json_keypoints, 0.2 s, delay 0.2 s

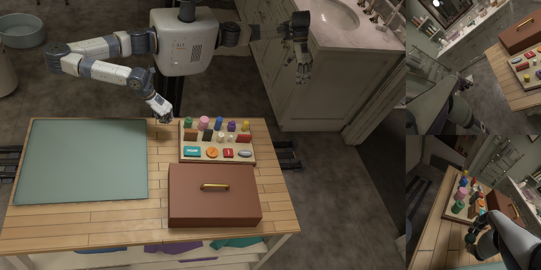R 391 -190 120, 0 0 -100, 60 80 0, 19, tips 15 28 124, 24 62 125, 5 62 125, -10 42 56, -22 41 51. L 400 391 299, 0 0 -100, -100 0 0, 96, tips 15 12 123, 21 -106 124, 4 -106 125, -13 -107 122, -28 -104 102. Base. Camera 1244 -475 1153, -55 32 -77, 33 93 15
{"right": {"points": [391.7, -189.8, 240.4, 379.7, -205.2, 120.4, 402.8, -174.0, 120.3], "thumb": [15.2, 28.4, 123.8], "index": [23.8, 62.2, 125.2], "middle": [5.5, 62.3, 125.2], "ring": [-10.4, 42.3, 56.1], "little": [-21.7, 41.0, 51.0]}, "left": {"points": [400.1, 390.9, 419.1, 342.0, 391.0, 299.2, 458.0, 391.0, 299.0], "thumb": [15.1, 12.0, 123.1], "index": [21.1, -105.7, 124.2], "middle": [4.0, -106.2, 125.3], "ring": [-12.5, -106.9, 121.5], "little": [-28.1, -104.4, 102.2]}, "base": [0.0, 0.0, 0.000]}

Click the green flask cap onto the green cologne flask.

{"right": {"points": [394.4, -94.9, 257.9, 387.7, -104.6, 137.9, 400.3, -84.0, 138.0], "thumb": [17.1, 47.2, 117.9], "index": [22.8, 53.6, 122.6], "middle": [5.4, 53.4, 121.7], "ring": [-10.6, 42.5, 55.8], "little": [-21.3, 41.0, 50.9]}, "left": {"points": [400.4, 391.2, 418.8, 342.2, 391.1, 298.9, 458.2, 391.1, 298.8]}}
